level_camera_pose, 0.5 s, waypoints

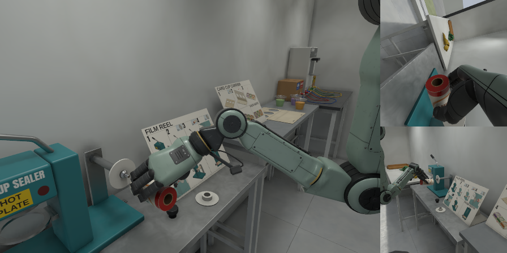R -98 339 501, -50 77 40, -70 -8 -71, 49, tips 21 22 149, 27 91 150, 5 89 149, -16 84 145. Base. Camera 1297, 0 32 95, 100 1 0
R476585375450577540430492429049t500500500i500500500m500500500r500500500 B500500500

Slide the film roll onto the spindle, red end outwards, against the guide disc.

R471583377444569546435499424034t500527493i500481496m500492498
